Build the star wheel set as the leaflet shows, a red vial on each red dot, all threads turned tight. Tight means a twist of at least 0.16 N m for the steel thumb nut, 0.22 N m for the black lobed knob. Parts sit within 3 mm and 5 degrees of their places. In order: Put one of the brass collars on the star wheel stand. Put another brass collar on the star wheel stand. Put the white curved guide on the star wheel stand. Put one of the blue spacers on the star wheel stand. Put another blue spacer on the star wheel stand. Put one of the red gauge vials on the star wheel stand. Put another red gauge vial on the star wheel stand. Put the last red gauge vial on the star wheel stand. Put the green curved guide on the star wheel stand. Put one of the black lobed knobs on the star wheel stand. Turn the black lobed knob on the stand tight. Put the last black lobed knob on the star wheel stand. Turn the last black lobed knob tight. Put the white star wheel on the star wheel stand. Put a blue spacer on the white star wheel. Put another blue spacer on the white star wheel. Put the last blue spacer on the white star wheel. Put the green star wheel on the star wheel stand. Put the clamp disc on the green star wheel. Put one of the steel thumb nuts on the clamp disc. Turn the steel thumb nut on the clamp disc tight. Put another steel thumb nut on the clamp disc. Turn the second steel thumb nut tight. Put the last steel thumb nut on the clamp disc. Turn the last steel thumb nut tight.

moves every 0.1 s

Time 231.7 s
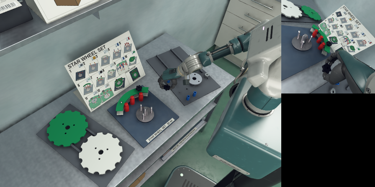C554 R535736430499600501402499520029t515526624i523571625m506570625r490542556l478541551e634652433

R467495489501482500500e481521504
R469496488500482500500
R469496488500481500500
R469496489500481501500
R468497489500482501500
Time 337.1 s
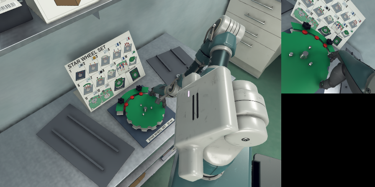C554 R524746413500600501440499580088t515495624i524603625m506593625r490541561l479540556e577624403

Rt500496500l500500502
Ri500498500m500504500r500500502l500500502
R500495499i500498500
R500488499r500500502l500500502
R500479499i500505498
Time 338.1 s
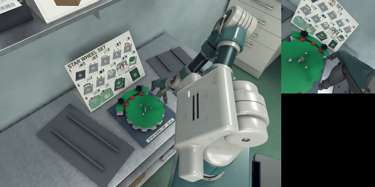C554 R524733414500600501440499580091t514493624i523597627m506600625r490540566l478540559e581613399

hold
hold
B499499501
B496496503
B492491506
B487485510
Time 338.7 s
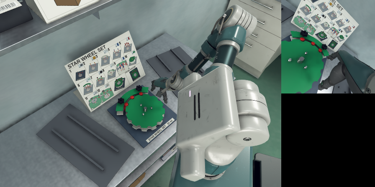C554 R525733414500600501439499579091t514493624i523597627m506600625r490541566l478540559e582613400

B482480513
B478476516
B474472519
B471468522
B468464525
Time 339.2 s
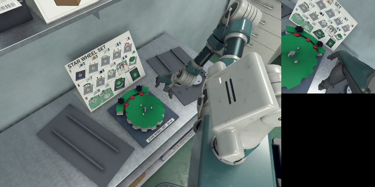C554 R532733422500600501434499575091t514493624i523597627m506600625r490541566l478540559e590613411

B465461527
B463458529
B460455531
B458453532
B457451534
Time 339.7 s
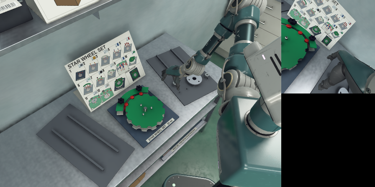C554 R542733436500600501426499568091t514493624i523597627m506600625r490541566l478540559e601613431

B456449534
B455448535
B454448535
B455449535
R500499498 B455450535
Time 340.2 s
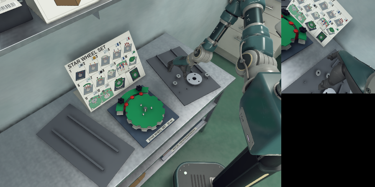C554 R553733453499600501418499558091t514493624i523597627m506600625r490541566l478540559e611613456

B457451534
B458452533
B460454531
B461457530
B464460528
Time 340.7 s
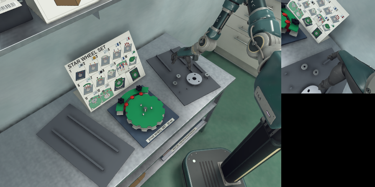C554 R560733470499600501412499547091t514493624i523597627m506600625r490541566l478540559e618613480

B467463525
B470466523
B474471520
B477475517
B481480514
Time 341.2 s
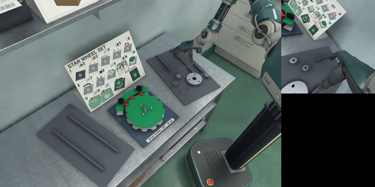C554 R564733483499600501408499540091t514493624i523597627m506600625r490541566l478540559e621613497

B485484511
B490489508
B495494504
hold
hold
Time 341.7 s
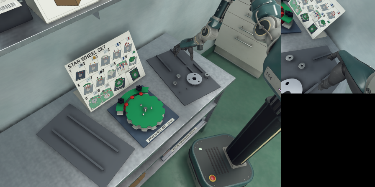C554 R565733487499600501407499538091t514493624i523597627m506600625r490541566l478540559e621612502

R502499496500498500500t501497499i501506498m500504500
R505498493500495500500t501495498i501508497m500507500
R511499486500490499500
R515500479500486499500t500497499
R518502476500483499500
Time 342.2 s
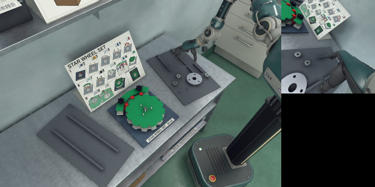C554 R569733481500600501403500525096t515488623i524601626m506607625r490541566l478540559e622611502

R518504475500483499500
R518507475500483499500
R518509474500482499500
R518514475501482499500
R517519477501483499500
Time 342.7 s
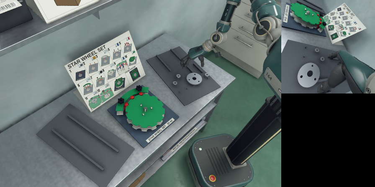C554 R578737468501600502400501493096t515488623i524601626m506607625r490541566l478540559e622615503

R514526481500485499500
R510529486500488499500
R505525491500493499500
R502517496500497500500
R501508498
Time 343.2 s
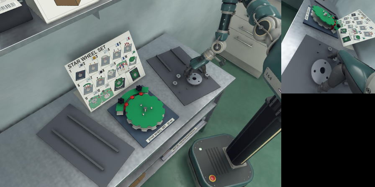C554 R583750462501600503403502475096t515488623i524601626m506607625r490541566l478540559e616627504

hold
R500500499
hold
hold
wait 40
R501503499
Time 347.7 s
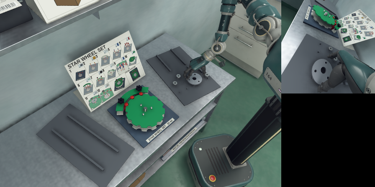C554 R583750462501600503403502475096t515488623i524602626m506607625r490541566l478540559e615628504

R501507500501500500500
R501511500
R501512499
R501510498
R500507499500501500500
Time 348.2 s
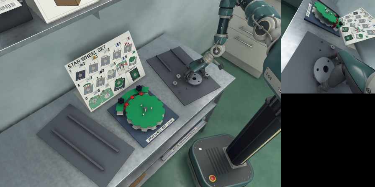C554 R583755462501600504403502475096t515488623i524602625m506607625r490541566l478540559e613633504

R500503499
Ri500504499
hold
Rt500509502i500499500m500496500
R500500499t500511502i500494501m500494500
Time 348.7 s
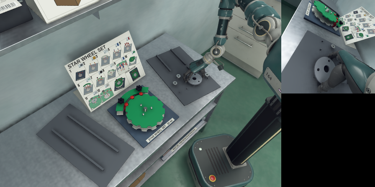C554 R583756462501600503403502476096t515489623i524604625m506606625r490541566l478540559e613633504

Ri500493500m500494500
Rt500501500i500499500m500494500
Rt500509502i500496502m500495501
Rt501528502i499487503m500488501r500500497l501500498
Rt502546498i499478503m500480500
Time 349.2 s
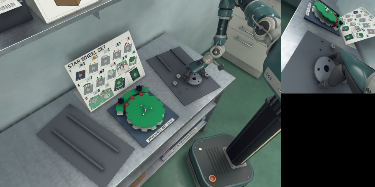C554 R583756462501600503403502476090t515496625i524601626m506601625r490541565l478540559e613634504

Rt502550495i498475502m500476499r500500497l501500497
Rr500500497
Rl500500498
Rt503548495r500500497l500500498
Rl500501498
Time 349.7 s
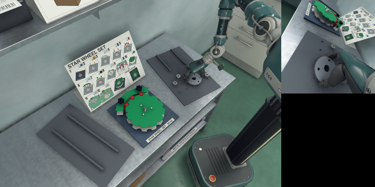C554 R583756462501600503403502476088t515497625i524600626m507601625r491540560l479540555e613633504

Rr499500497l500501498
hold
Rm499476499r500501498l500501498
R501499499
R501498499
R500495499r500501499l500501499
R500490499
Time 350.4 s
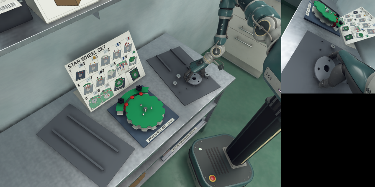C554 R583756462501600504403502476088t515497625i523600626m506600625r490541557l478542552e613633504

R499483497500499500500
R497476496500498500500t502548495r499501499
R490470490500495500500
R479467482500492500500
R471470474500489500500
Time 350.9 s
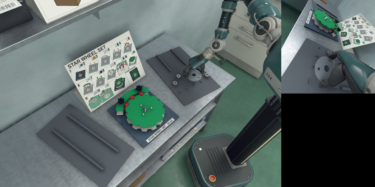C554 R578743459501600504405502470088t515497625i523600626m506600625r490543556l478542551e617622504

R465476469499486500500
R462482467499486500500
R460486466499486501500
R460489467500486501500
R460491467500486501500
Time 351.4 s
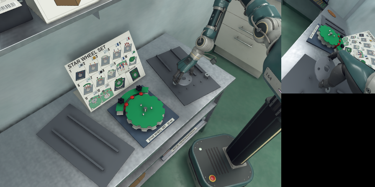C554 R559734442500600504415502447088t515497625i523600626m506600625r490543556l478542551e611625503

R461493467500486501500
R461494467499486501500
R461494467499486501500e490552495
R461495466499486501500
R460496464499485501500
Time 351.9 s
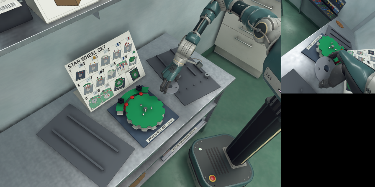C554 R538731425499600503431501428088t515497625i523600626m506600625r490543556l478542551e604650501

R461498465500485500500
R460498465500485501500t501548495i500476502m500476499
R461500465499485501500
R462501466499485501500
R465503468500486501500
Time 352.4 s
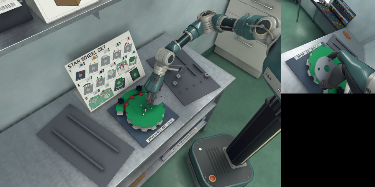C554 R517731406499600501453501412088t514497625i524600626m506601625r490543556l478542551e587672485

R470507473500488501500
R478511480500491501500
R487512487500495501500
R495511494500498501500
R499507498500499500500
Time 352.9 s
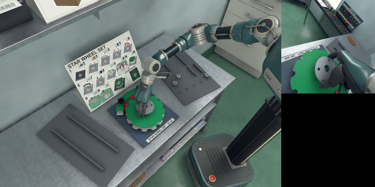C554 R506736397498600501467500406088t514497625i524600626m506601625r490543556l478542551e577680472

R501503500
hold
R501499499500500501500t504548495i498476502
hold
hold
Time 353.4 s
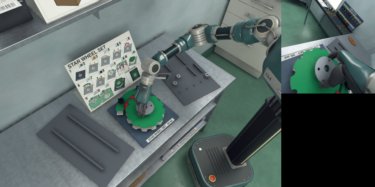C554 R506737397498600501467500406088t515497625i524600626m506601625r490543556l478542551e577680471

hold
hold
R503499500
hold
hold
